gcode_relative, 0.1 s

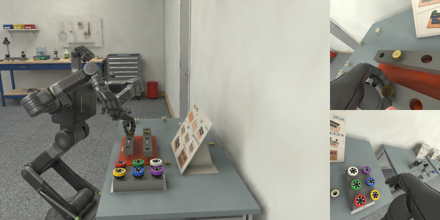R 474 -431 321, 0 0 -100, 88 -47 0, 96, tips 15 -12 123, 21 106 124, 4 106 125, -13 107 122, -28 104 102. L 396 -41 92, 1 0 -100, -34 -94 0, 21, tips 16 -30 124, 24 -67 125, 5 -65 125, -10 -40 62, -21 -40 56. Base. Camera 1093 -1653 706, -27 93 -26, 96 28 -1

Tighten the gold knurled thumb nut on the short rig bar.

T2 G91 G1 X0.0 Y0.0 Z0.0 A0.1 B0.0 C-7.8 S5.7
T2 M100 (ring) 0.1 0.0 -2.5
